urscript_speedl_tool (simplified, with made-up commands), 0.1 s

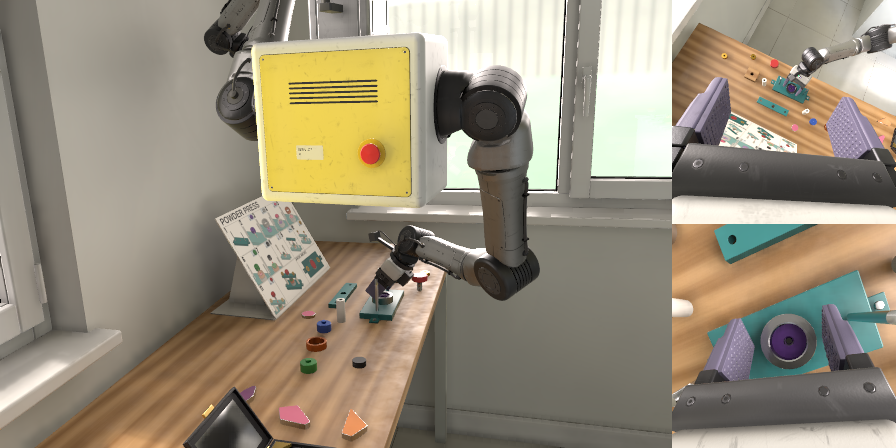R 92 566 1514, -54 79 30, 49 0 87, 66. L -143 5 1609, 82 57 2, 2 0 -100, 94. Base. Camera 620, -1 25 97, 100 4 0

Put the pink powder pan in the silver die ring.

right: speedl(in_tool([0.157, -0.038, -0.130, 0.21, 0.12, -0.28]), a=5)
right: rq_move(75)
left: speedl(in_tool([0.000, 0.000, 0.000, 0.00, 0.00, 0.00]), a=5)
left: rq_move(0)
set_base([0.000, 0.000, 0.00])
